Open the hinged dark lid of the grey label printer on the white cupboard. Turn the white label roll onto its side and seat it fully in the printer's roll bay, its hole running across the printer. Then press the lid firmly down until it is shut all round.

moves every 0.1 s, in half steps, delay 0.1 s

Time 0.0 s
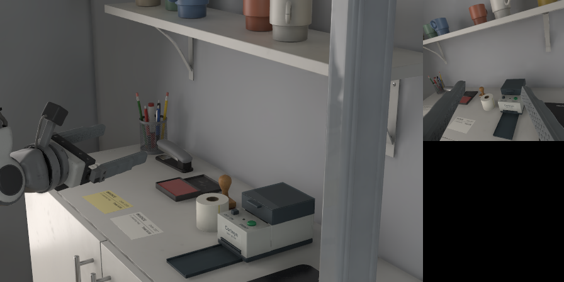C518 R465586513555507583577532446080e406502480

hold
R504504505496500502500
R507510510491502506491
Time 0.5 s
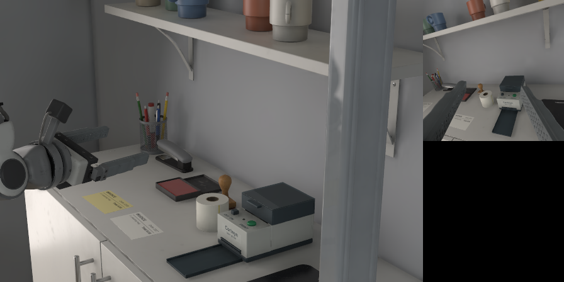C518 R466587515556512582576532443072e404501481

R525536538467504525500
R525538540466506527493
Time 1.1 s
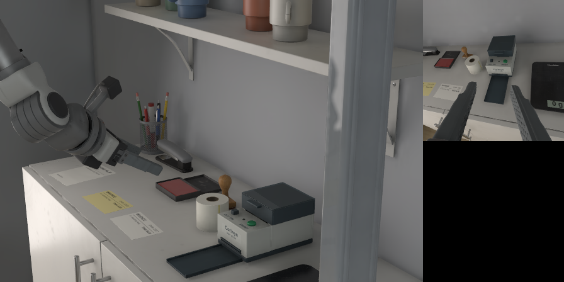C518 R474599527550556567564528428049e392496491

R531544545464508526500
R535548550464510523489
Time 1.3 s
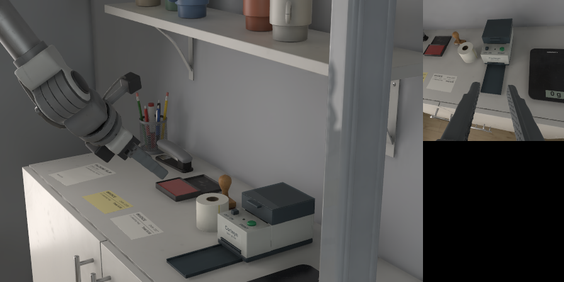C518 R478605533544572554559523422039e393496496

R542552561467512515500
R553554570472514507490
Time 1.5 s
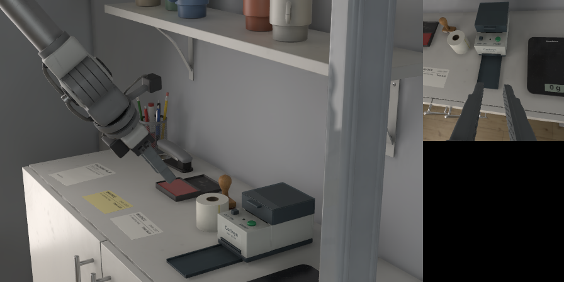C518 R481609538541579546555518419028e395497498

R547548564481512499500
R533532546492508494500e537522527
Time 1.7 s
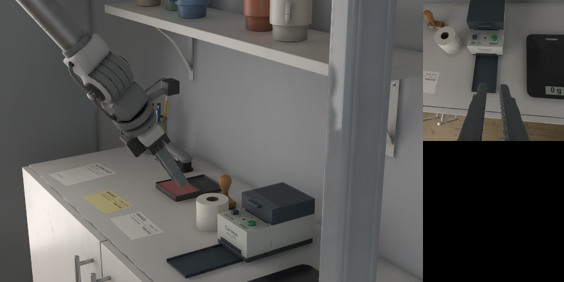C518 R487615546541584536551511415018e401500505

R524522532500506490500e534516498
R524518528501506488500e540516479
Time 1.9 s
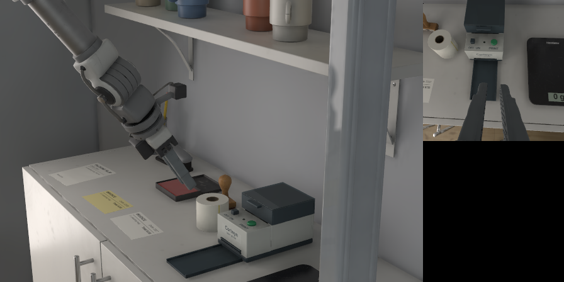C518 R490618550545583533549508413018e405503509

R517526527498506493500e554520460
R519526529499506492492e569532436
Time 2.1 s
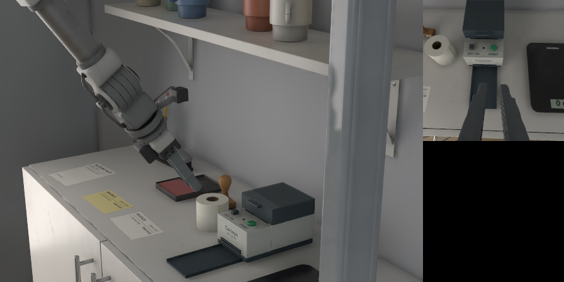C518 R492622554549581531547505412018e413505505

R528520536505504484500e579546426
R534512545508504479500e576552444
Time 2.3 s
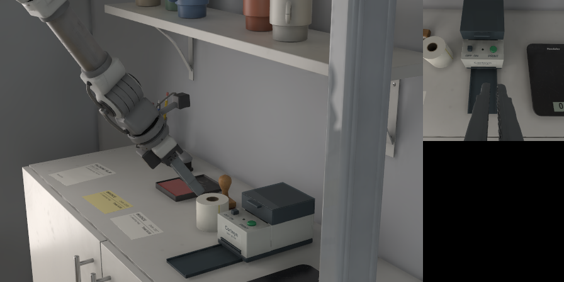C518 R494624556552580530546504411009e417507501

R530514547508504479500e567552472
R532522548508506476491e566560491
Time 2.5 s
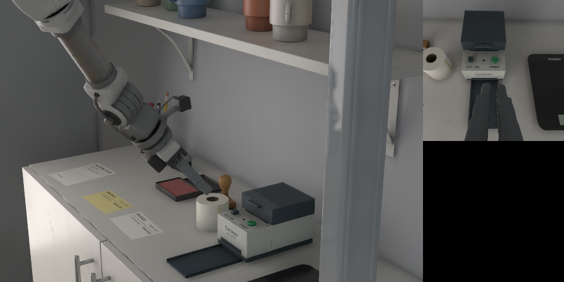C518 R498625561559574532545503411009e425513495

R537528552509506474500
R535528550509506474500
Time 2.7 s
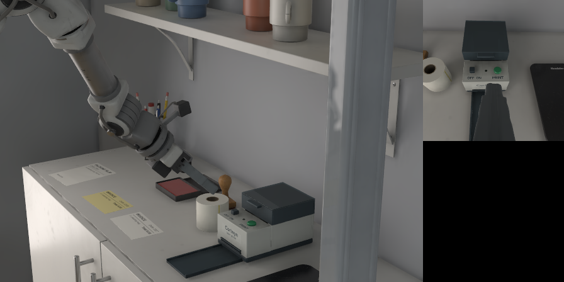C518 R503629567568566533542501409000e435523495

R526520539507504480500
R515512523505502486500
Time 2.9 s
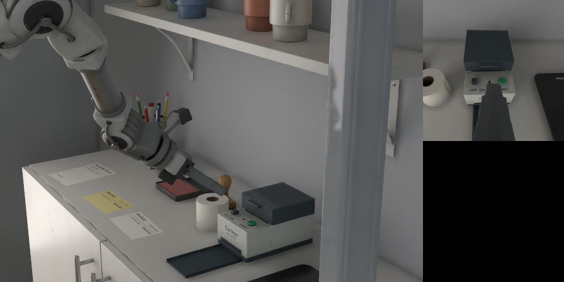C518 R506631572573560533541500409000e441530497

hold
hold
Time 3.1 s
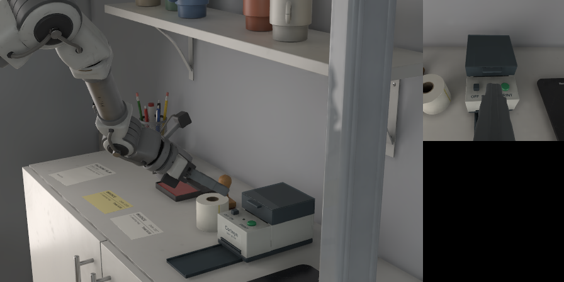C518 R507632573575557533541500409000e442531497

hold
hold
R511514505
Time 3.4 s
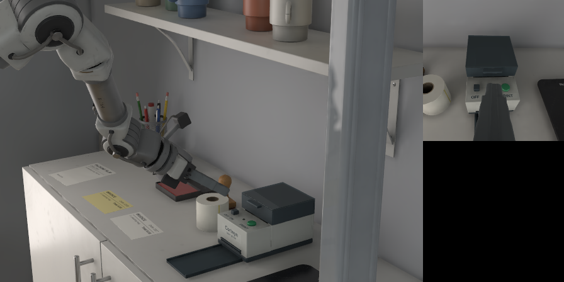C518 R507632573575557533541500409000e442532497

R525528510
R535540516
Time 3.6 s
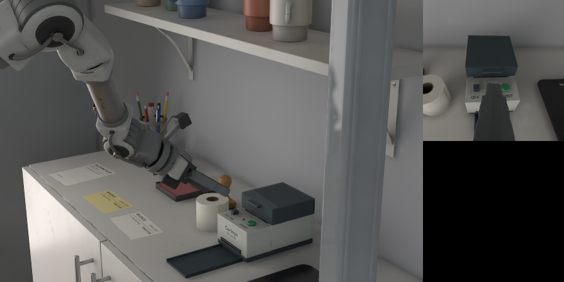C518 R508634574575557533541500409000e444535498

R541546518
R541544518500502500500
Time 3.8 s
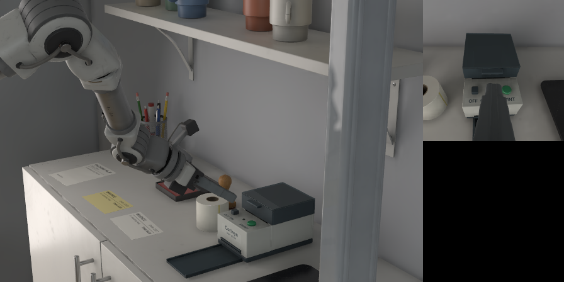C518 R511637575575557533541500409000e445537499

R535536516
R526526512
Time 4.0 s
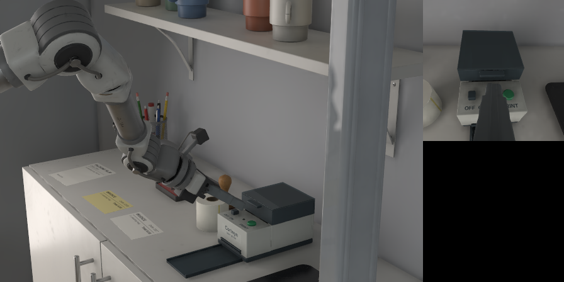C518 R517643578575557533540500408000e449545502

R521516508
R512500507
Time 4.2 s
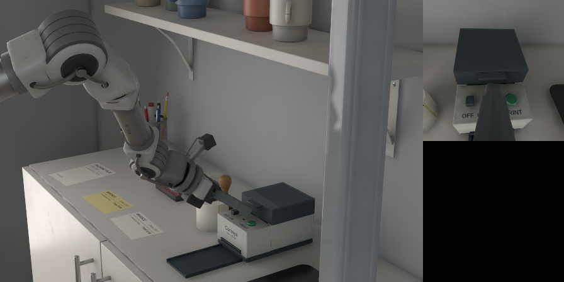C518 R520645578575557532540500408000e450547503

R505486504
R506470505
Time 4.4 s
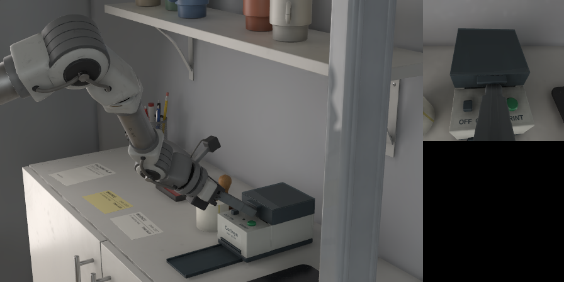C518 R521645579575557533540500408000e450547504

R512460507
R519450511501500498500
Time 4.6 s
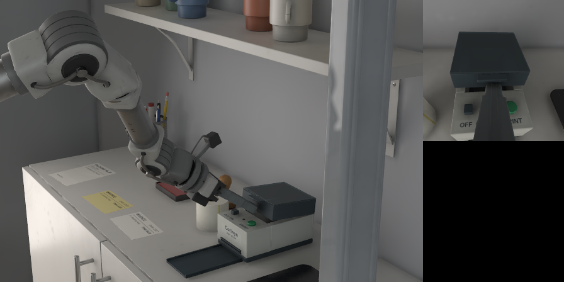C518 R521642580575557533540500408000e449545504

R528442516
R536438522500500497500
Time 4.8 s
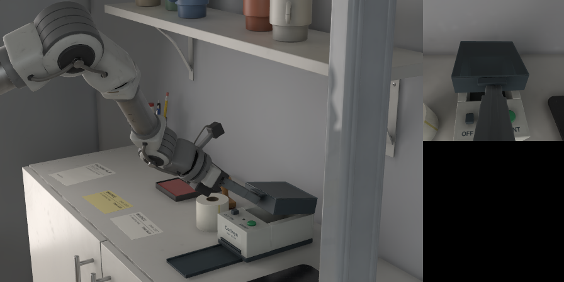C518 R524636581576557533540500408000e446540505

R544440527501500496500
R548446533
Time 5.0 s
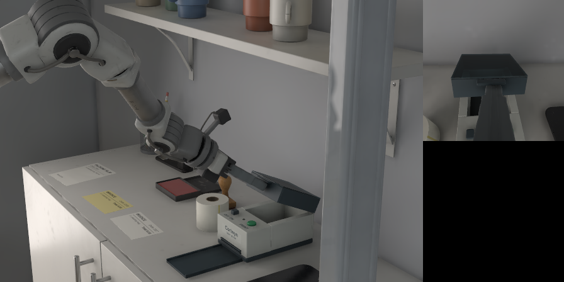C518 R527631583576556533540500408000e445539506

R552454533501500498500
R558462535
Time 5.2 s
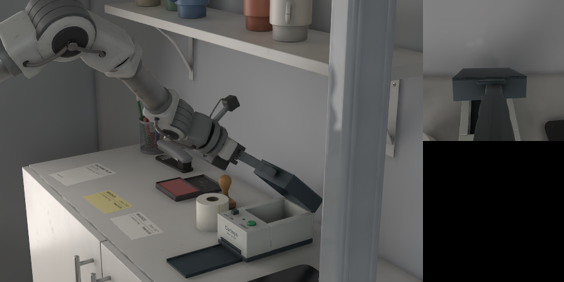C518 R532625586576555533540500408000e444538510

R560474536501500498500
R556484536501500496500
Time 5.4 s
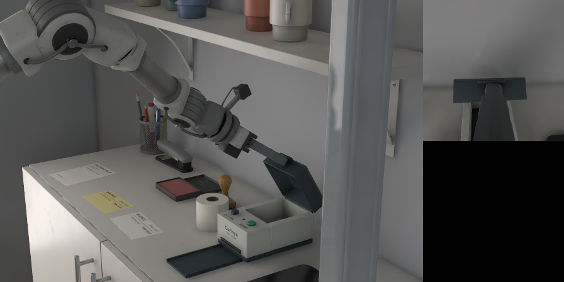C518 R540620591577555533540500408000e443540517

R549494531e510542530
R541498525501500498500
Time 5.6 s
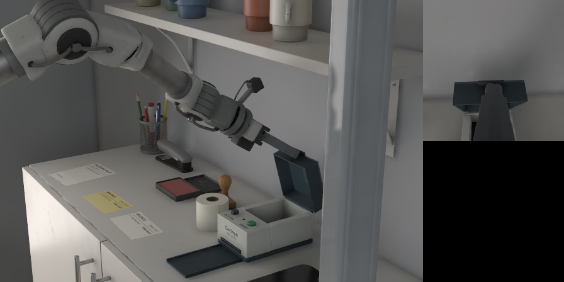C518 R545619594577554533540500408000e444542519

R533502519
R519502511501500498500
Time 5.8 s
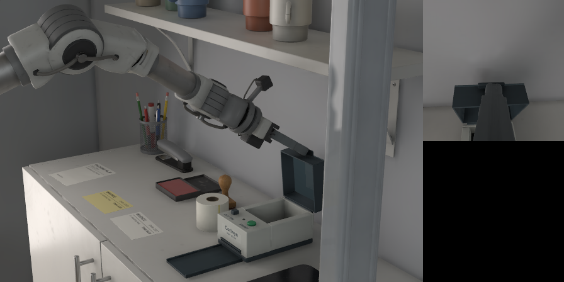C518 R550618597577554534540500408000e445549523

hold
hold
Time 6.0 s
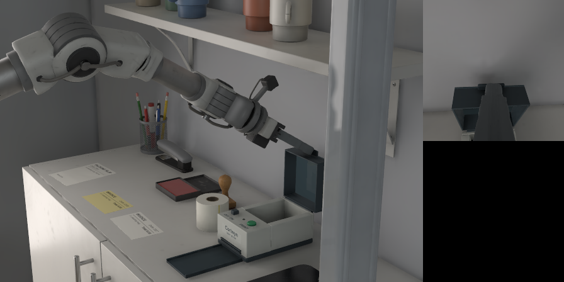C518 R552619598578553534540500408000e446550523

hold
R484500491
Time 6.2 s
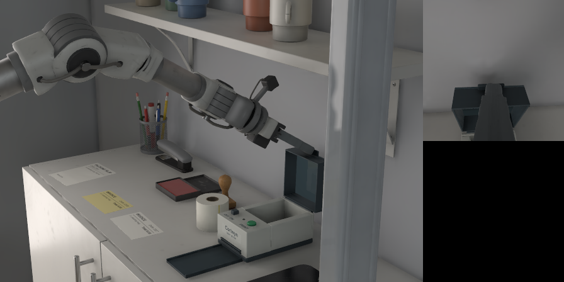C518 R552619598578553534540500408000e446550523

R467500481500500500514
R440502474
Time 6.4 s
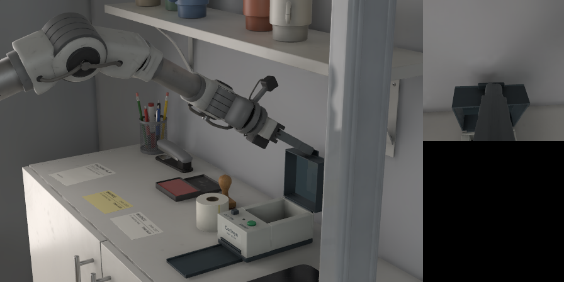C518 R549619597578553534540500408000e445546521

R414514475500498500532
R394526492500494500500
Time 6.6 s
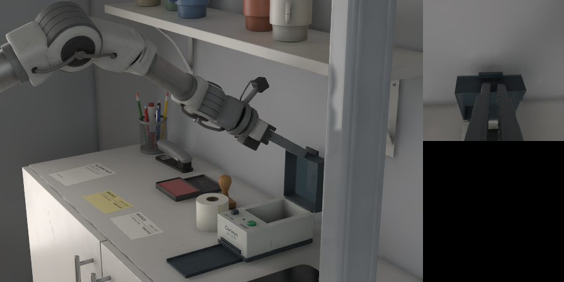C518 R545619595578553534540500408014e444543519

R387538509500492500526
R383546521499490502500e502494484
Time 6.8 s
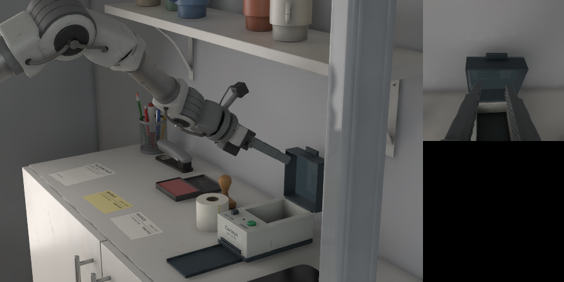C518 R530623594577553536542500409041e443538514

R385546522499490502525
R389550520500492500500
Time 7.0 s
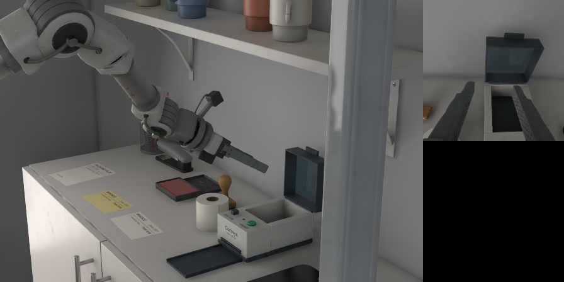C518 R521626596576553538545500411054e443538513

R389552523500492500512
R403558518500492500500
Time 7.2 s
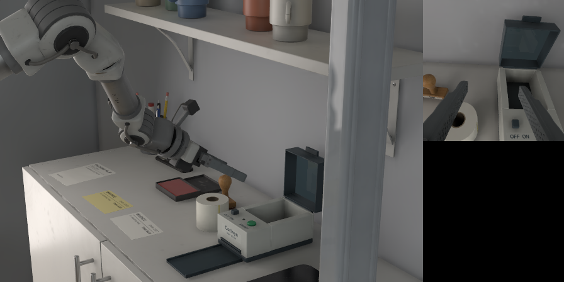C518 R508632598575553540548500412073e444538513

R421562514500492500500
R447554511
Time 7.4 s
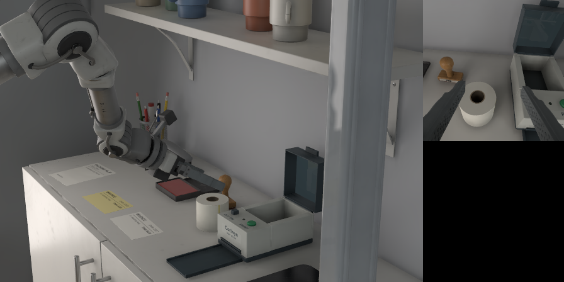C518 R497638600574553543550500414080e444541515

R468538506499498502500
R486520502
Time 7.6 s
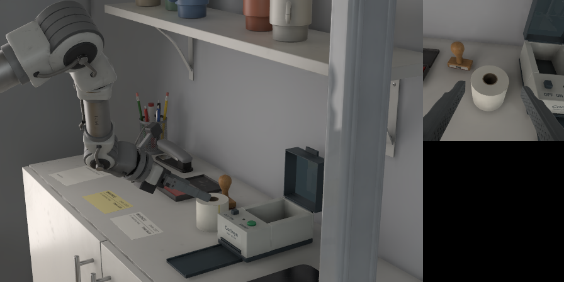C518 R491644601573553544552500415080e446545518

hold
hold
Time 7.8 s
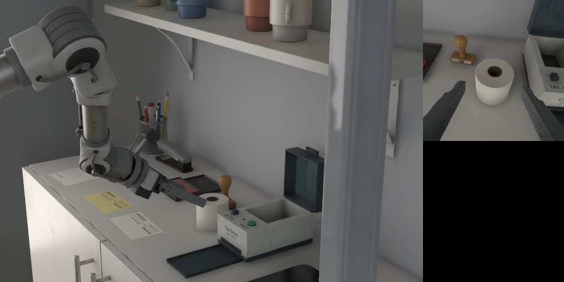C518 R489646601572553544552500415080e446547519

hold
R511512505
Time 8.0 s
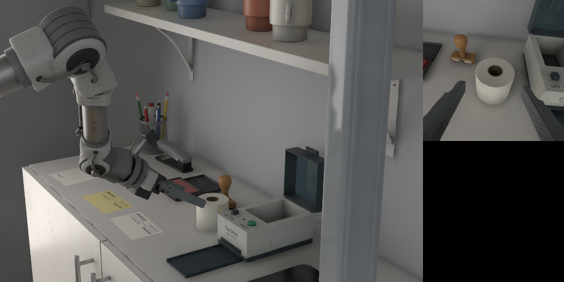C518 R489646601572553544552500415080e446547519

R520526510
R528536516
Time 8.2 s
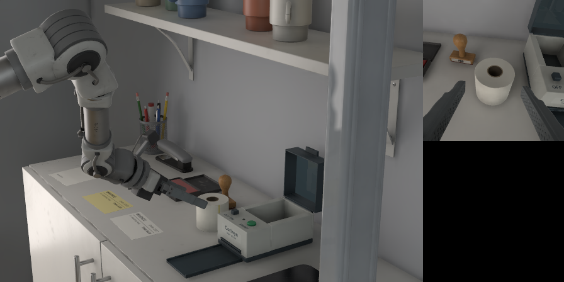C518 R491648602572553544552500415080e446547519

R533538519
R536536522
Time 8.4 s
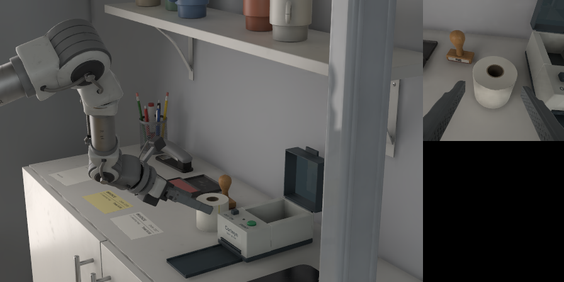C518 R495653605572553544552500415080e448554521

R535534520
R530528517
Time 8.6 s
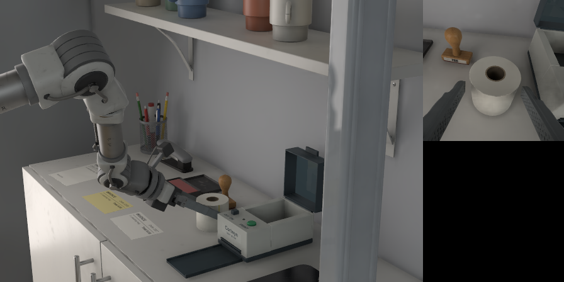C518 R498656606572553544552500415080e449556522

R524524515
R514512508
